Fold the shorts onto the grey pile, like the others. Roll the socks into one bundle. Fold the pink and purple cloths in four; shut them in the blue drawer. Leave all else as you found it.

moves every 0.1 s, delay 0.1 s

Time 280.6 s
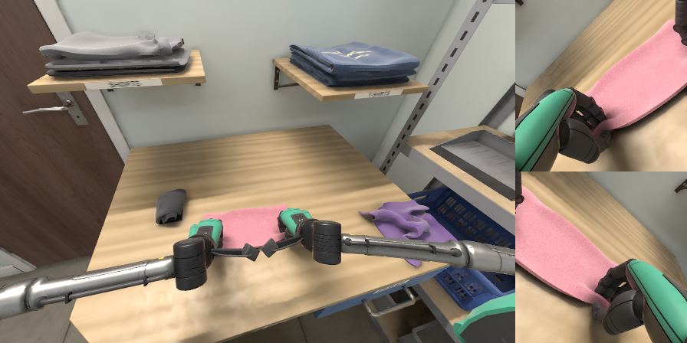C542 R523629324498599510477490597004t517545618i521563623m504566623r487567621l472570609e612566275 L475630315499600510510510401004t517455618i521438623m504435623r488434621l472432609e398571256 E488536

R500503501t501508497r500496500 L499502501t500494498r500504500l500504500
R501503502t501509496i500489497m501494499r500496500l500496500 L499502502t500494498m500505499r500504500l500504500e501497503
R501503502t501509496i500489497m501494499r500496500l500496500 L499502503t500495499i499508498r500504500l500504500
R501503502t501512495i500488497m500494499 Lt500492497i499509497m500505499
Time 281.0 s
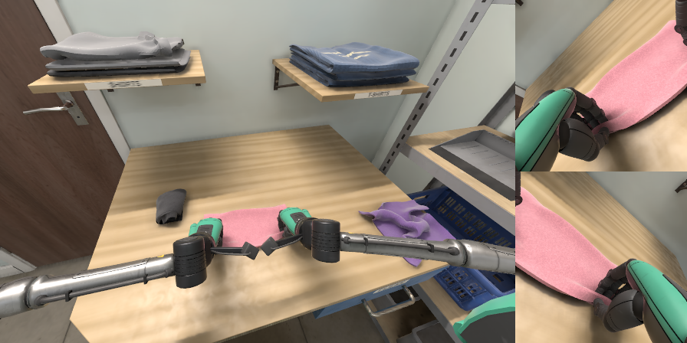C542 R523629325498600510477490597002t517545619i521562624m504563623r487562621l472564609e611566276 L475630316499600510510510401002t517456619i521439624m504438624r488439622l472437609e398570257 E488536

R500503503t501513494i500487496m500494499r500498500l500498500 L499502502t501490496i499510497m501505499r500502500l501502500
R500504503t501515493i500486495m500493498r500498500l500498500 L499502503t501487495i500512496m501506499r500502500
R500504503t502517492i499485495m500493498 Lt502483492i500514495m501507498l500501500
R500504503t502518492r500499500l500498500 L499503503t502482492i499515495r500502500l500502500
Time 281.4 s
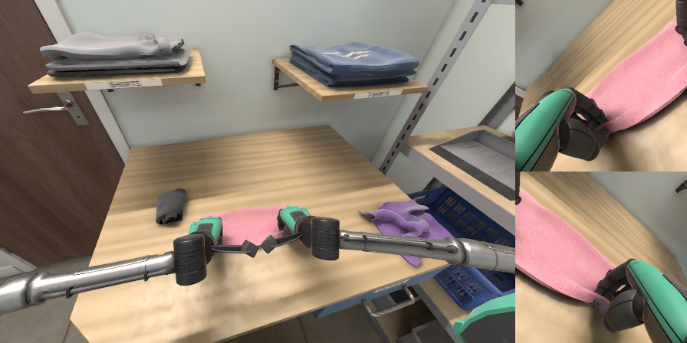C542 R523629326498600510477490597001t517544620i521561624m504561623r487559621l472561609e611566276 L475629317499600510510510401001t517456620i521440624m504440624r488442622l473440609e398570258 E488536

R501504503m500494498r500499500 L499503504t502481491i499517494m500507498l500502500
R501504504t502519491i500484494m501493498r500498500l500498500 L499502504r500502500l500502500
R501504504t502519491i500483494 L499503504t502480490i499518493m500507497l500502500
R501504504 L499503504m500508497r500502500l500502500
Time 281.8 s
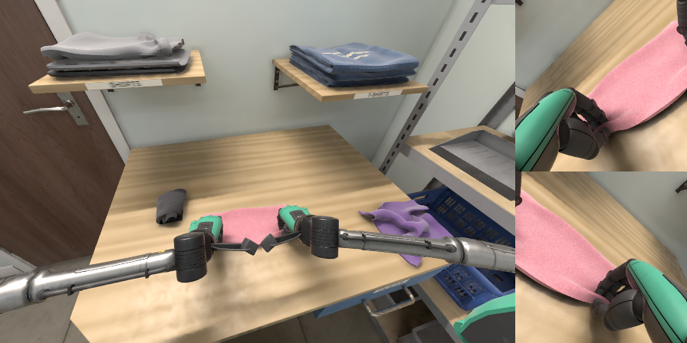C542 R523629327498600510477490597000t517545620i520561625m504559624r488557621l472559609e611566276 L475629318499600510510510401000t517455620i521440625m504442624r488444621l473442609e399570258 E488536

Rt501520490m500493498r500499500
R500504502l500499500 Lt502479490
Ri499482493m500493497r500499500 Li499519493
Rt502521489m500493497r500499500 Lr500501500l500501500
Lm500508497
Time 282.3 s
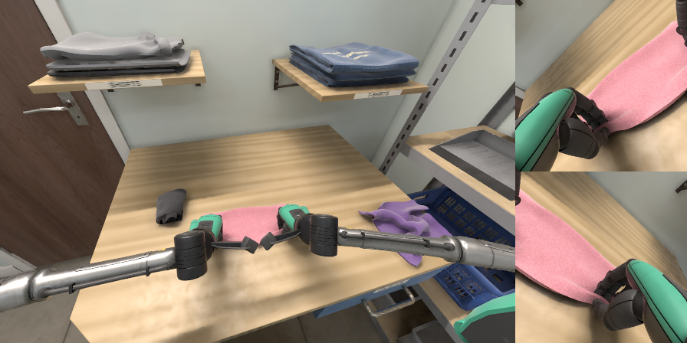C542 R523629327498600510477490597000t517544620i521560625m504558624r487555621l472557609e611566277 L475629319499600510510510401000t516455621i520440626m504443624r488446622l472445609e399570258 E488536

Rr500499500l501499500 Lt503478489i500520492l500501500
Lm501508497r500501500
R501504501 Ll500501500
Lm501509496r500501500
R501503501 L499502501
R501500502 L499499502
R500495503 L499495503
R500490504m500493497 L498489503
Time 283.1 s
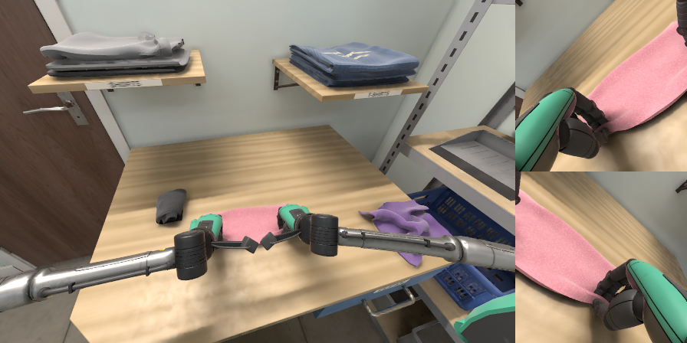C542 R523629327498600509477491597000t517544620i521561625m504558624r487555621l473556609e611566276 L475629319499600509510509401000t516455621i520440626m504443625r487447622l472446609e399569258 E488536

R500485504t502522489 L499485504
R500483503e501491505 L499483503
R499485503m501493497r500499500 L500485502t503477488
R499489502i499481493m501492497l500499500 L499488502
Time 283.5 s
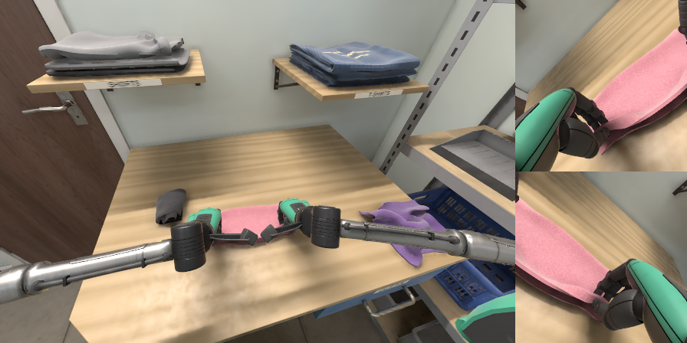C542 R523623328499600509477491597000t517545621i521561625m503558624r487555621l473556609e611563278 L474623320499600509510509401000t516455621i520440626m504443625r488447622l472446609e398567258 E488536

R500493501 L500493502r500501500
L500497501i500521492
Rt502523489i499480493r500499500
hold
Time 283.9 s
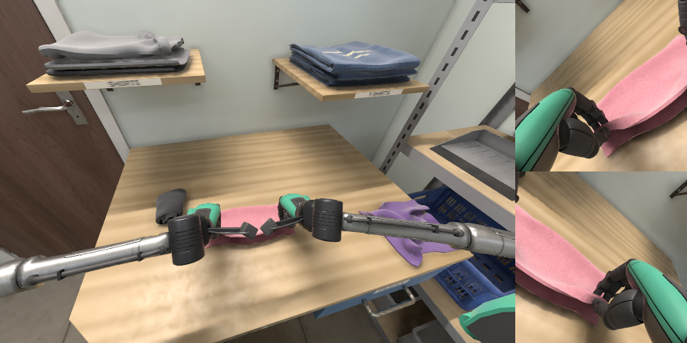C542 R523620329499600509477491597000t518545621i521561626m504557624r487554621l473556609e611562278 L474620320499600509510509401000t517455621i521440626m504443625r487448622l472446609e398567259 E488536

Ri498480492m501492497r500499500l500499500 Ll500501500
Rt501524487i497479491m501491496r500498500l500498500
hold
Rm500491496
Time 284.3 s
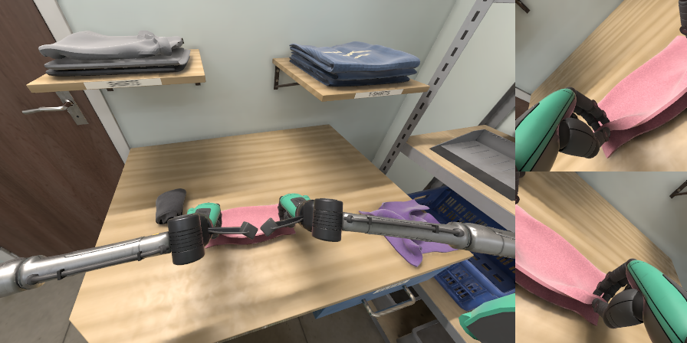C542 R523620329499600509477491597000t517545622i520561626m504557625r487553621l473555609e611562278 L474620320499600509510509401000t518456621i522440626m504443625r487448622l472446609e398567259 E488536

hold
R499499501 L500499501
R499496504 L499496503
R499491508 L499491508
R498485514 L498486514e501490507
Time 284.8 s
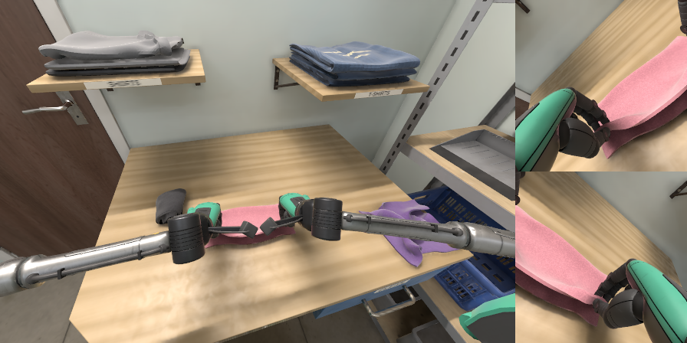C542 R522620329499600509477491597000t516545621i518561626m504557625r487552621l473554609e611563278 L474620321499600509510509401000t518456621i522440626m504443625r488448622l472447609e398566259 E488536

R496483520 L497483520
R496483524 L496482523
R496485526 L495485526
R495487530 L495488530
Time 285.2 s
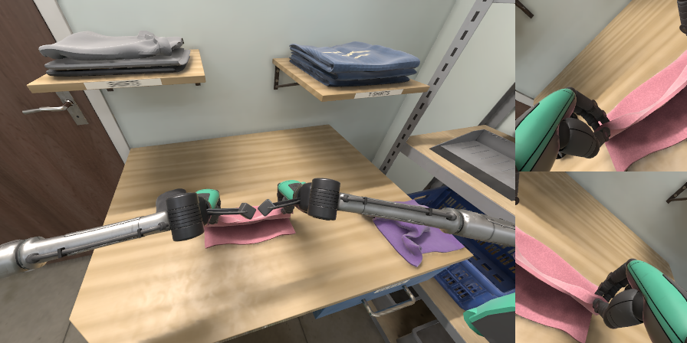C542 R521613338499600509477491597000t516545621i518561626m504557625r487552621l473554609e608562282 L473613329499600509510509401000t518456621i522440626m504443625r488448622l472447609e399562262 E488536

R495490533 L495490534
R495492535 L495492535e509492512
R495493531 L495494531
R497496521 L496496521
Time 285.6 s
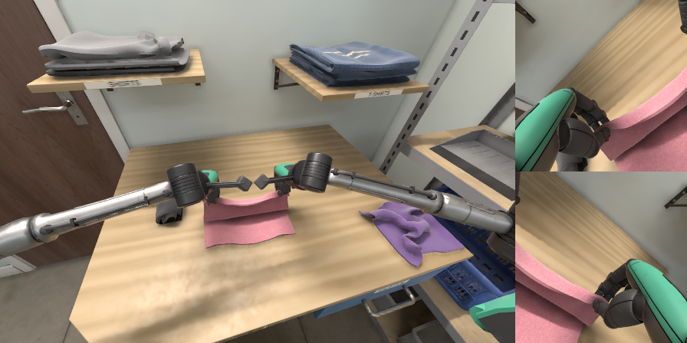C542 R519610350499600509477491597000t516545621i518561626m504557625r487552621l473554609e604562286 L471610341499600509510509401000t518456621i522440626m504443625r488448622l472447609e401560266 E488536

R499500505 L499499505
R502505486 L502504485
R504510473 L504510473
R505513470 L505513470
